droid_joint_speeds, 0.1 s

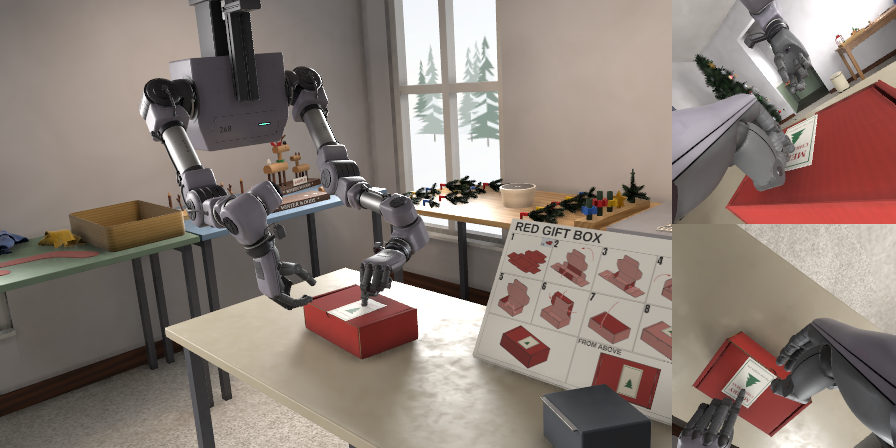R joints 37 -1 69 24 -101 94, 610 -155 905, 2 87 -48, 6 -48 -87, 20, tips 15 29 124, 22 64 125, 5 64 125, -11 40 66, -27 38 59. L joints 38 -8 47 61 -66 -84, 626 -14 842, 17 -48 -86, -28 82 -50, 0, tips 21 -44 80, 20 -45 124, 5 -43 75, -11 -40 66, -27 -37 60. Torso joints 494. Base. Camera 1779 -820 1366, -82 53 -23, 56 83 -9

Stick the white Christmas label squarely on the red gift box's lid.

[-0.06, -0.47, -0.04, -0.83, -0.21, -0.01, 0.79, 0.000, 0.000, 0.000, 0.000, 0.000, 0.000, 0.000, 0.000, 0.000, 0.000, 0.000, 0.000, 0.000, 0.000, 0.000, 0.02, -0.02, -0.04, 0.00, 0.02, -0.01, 1.00, 0.000, 0.000, 0.000, 0.000, 0.000, 0.000, 0.000, 0.000, 0.000, 0.000, 0.000, 0.000, 0.000, 0.000, 0.000, 0.000, 0.000, 0.000, 0.00]
